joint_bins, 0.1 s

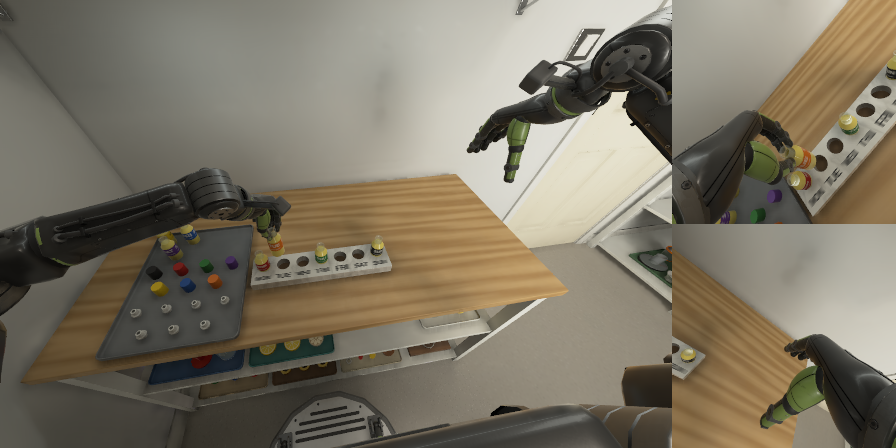R joints 98 75 -66 103 -98 87 -153, 469 -393 1119, 0 0 -100, 100 0 0, 96, tips 15 -12 123, 21 106 124, 4 106 125, -13 107 122, -28 104 102. L joints 85 40 -85 112 56 -72 58, 504 88 946, 0 1 -100, -95 31 0, 13, tips 15 -32 124, 24 -61 125, 6 -60 125, -10 -43 56, -22 -42 51. Torso joints 388. Base. Camera 103 -15 1359, 69 -11 -71, -15 -99 0

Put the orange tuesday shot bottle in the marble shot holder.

128 128 128 128 128 128 128 255 128 128 128 128 128 128 128 128 128 128 128 128 128 128 128 123 127 126 128 122 130 131 0 128 128 128 128 128 128 128 128 128 128 128 128 128 128 128 128 128 128 128
